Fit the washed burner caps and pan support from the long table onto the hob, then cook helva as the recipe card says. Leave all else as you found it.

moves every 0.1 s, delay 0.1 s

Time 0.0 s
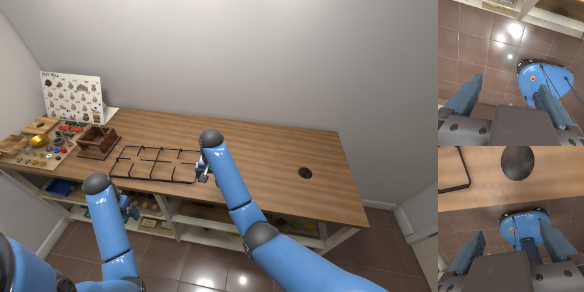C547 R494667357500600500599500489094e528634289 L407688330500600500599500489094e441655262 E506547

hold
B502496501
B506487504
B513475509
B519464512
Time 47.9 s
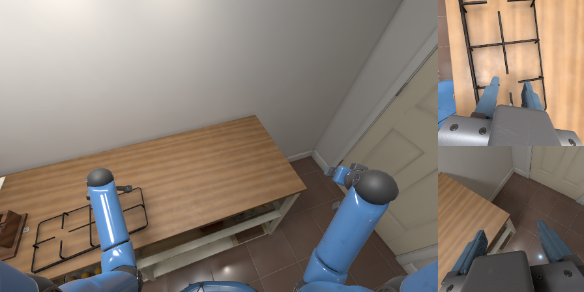C550 R603640334530577557588500453086e560654254 L379694331463593497484497599040e436652263 E500550

L479517494499484497500
L481517494498485497500
L488510496499490499500
hold
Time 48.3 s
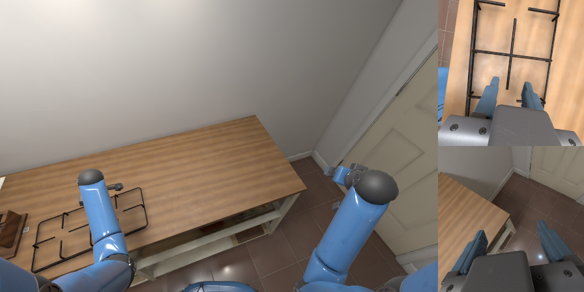C550 R603640334530577557588500453086e560654254 L370702328469594486460500592040e431650268 E500550

L501499500500500500500
L501499500
hold
L499502499
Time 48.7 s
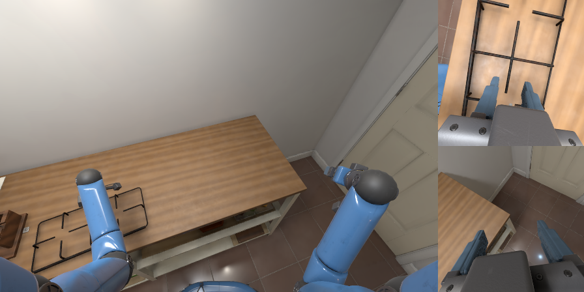C550 R603640334530577557588500453086e560654254 L370701328469594486460500592040e430650269 E500550

L496513498
L492525496
L490529494
L490528494
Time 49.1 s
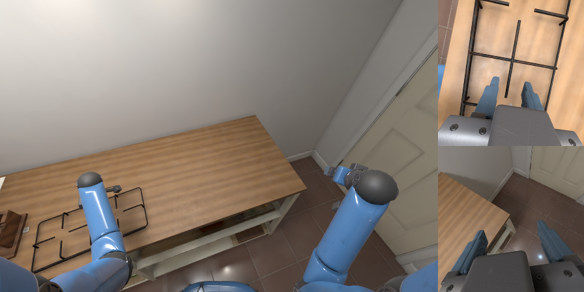C550 R603640334530577557588500453086e560654254 L367709327469594486460500592040e429650268 E500550

L492524495
L494519497
L495515498
L496512498
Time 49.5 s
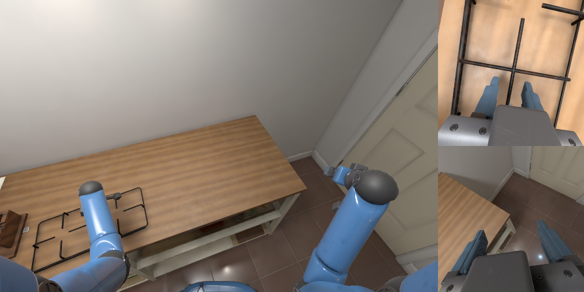C550 R603640334530577557588500453086e560654254 L364719325469594486460500592040e428649269 E500550

L498507498
hold
hold
hold
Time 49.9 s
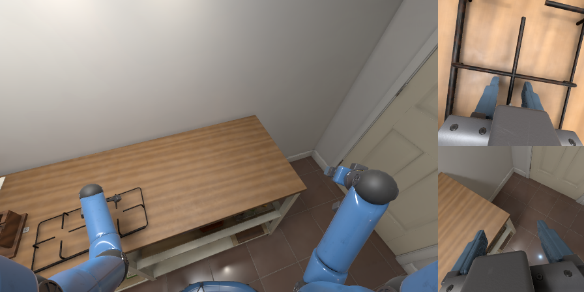C550 R603640334530577557588500453086e560654254 L363722325469594486460500592040e427649269 E500550

L501500500500500500460
hold
L500500500
hold
hold
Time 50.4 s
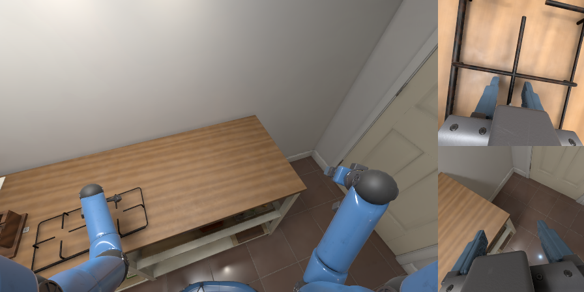C550 R603640334530577557588500453086e560654254 L363722325469594486460500592036e427649269 E500550

hold
hold
hold
hold
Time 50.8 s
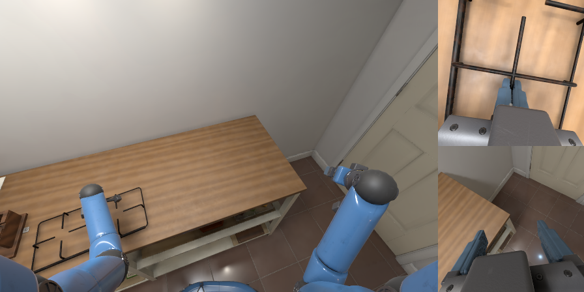C550 R603640334530577557588500453086e560654254 L363722325469594486460500592006e427649269 E500550

hold
L500491500
L500481500
L499468500
L500458500
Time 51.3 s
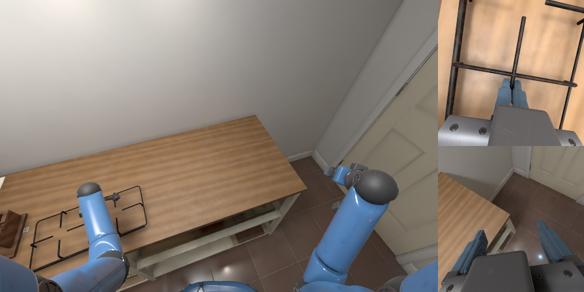C550 R603640334531577557588500453086e560654253 L364715324469594487460500592006e429650268 E500550

L501456501499501501500
L502460501499503501500
L503468503499507501500
L504476504500509500500
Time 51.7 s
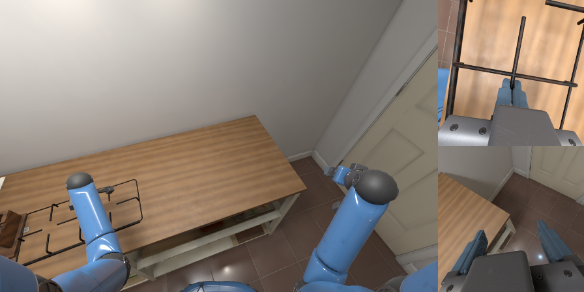C550 R603640334530577557588500453086e560654254 L364697326468594489467500595006e429650267 E500550

L506481505500511500500
L506483505499512501500
L507485506499513501500
L508487507500514501500
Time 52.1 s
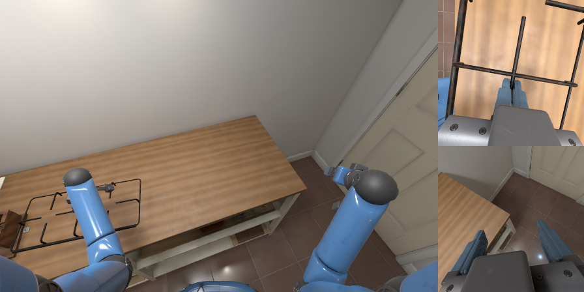C550 R603640334530577557588500453086e560654254 L367691328466594495484500599006e431651266 E500550

L508488507500514501500
L508489507500515501500
L508491507500515500500
L509491507500515500500
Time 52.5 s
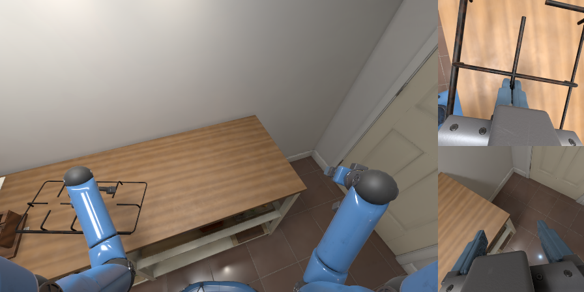C550 R603640334530577557588500453086e560654254 L370687331466594504508499600006e433652264 E500550

L509491507499515501500
L509492507499516502500
L510492508500516501500
L510492508500515501500
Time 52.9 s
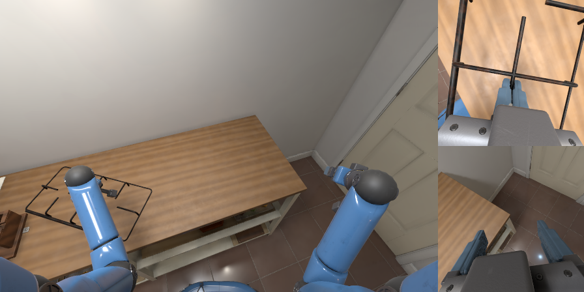C550 R603640334530577557588500453086e560654254 L374684335467594512532499595006e434652263 E500550

L509492507500515501500
L509493507500516501500
L509492507500516501500
L510492507500516501500
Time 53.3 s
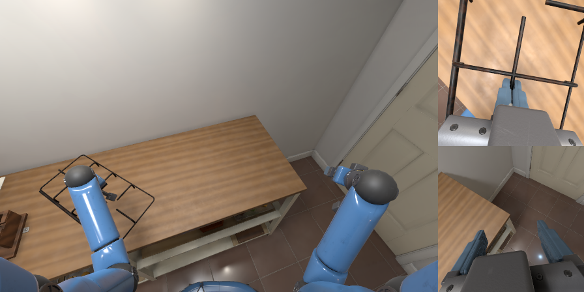C550 R603640334530577557588500453086e560654254 L378681338470593520555499583006e435652262 E500550

L510492507500516501500
L510492507500516501500
L510492507500516501500
L510493507500516501500
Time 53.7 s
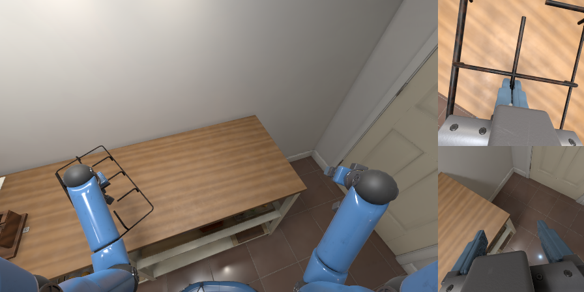C550 R603640334530577557588500453086e560654254 L383679342476593527575500566006e435652262 E500550

L510492507501516501500
L510492507501516501500
L510492506500515501500
L510492506500515501500
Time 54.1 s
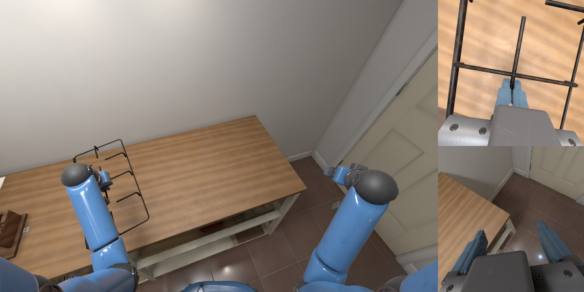C550 R603640334530577557588500453086e560654254 L387676345484593533589500545006e435652262 E500550

L510492507501516501500
L510492507501516501500
L510492506501516501500
L511492506501516501500
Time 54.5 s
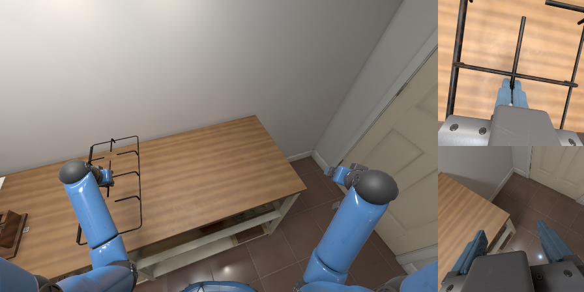C550 R603640334530577557588500453086e560654253 L392674348492593537598500521006e434652264 E500550

L510492506500516501500
L509492506500515501500
L506495503501509500500
hold
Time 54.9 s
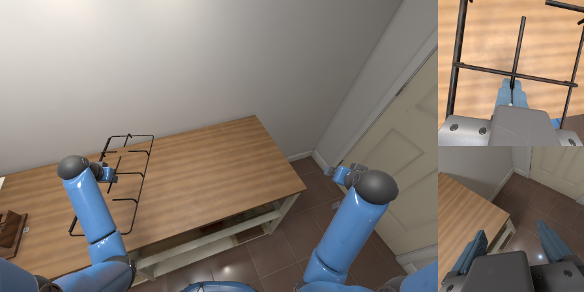C550 R603640334530577557588500453086e560654253 L395672350500593537600500500006e432651266 E500550

L500498499
hold
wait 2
L501497500501501501500
L500497499
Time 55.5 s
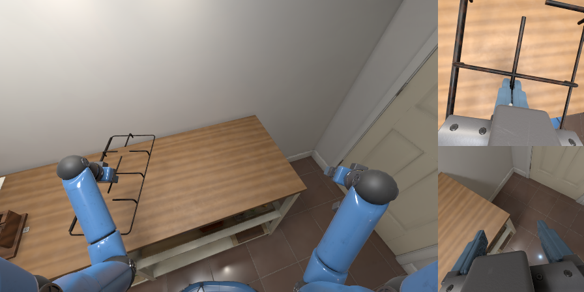C550 R603640334530577557588500453086e560654254 L395671350500593537600500500006e433651266 E500550

L500498499
hold
hold
hold
B500499498
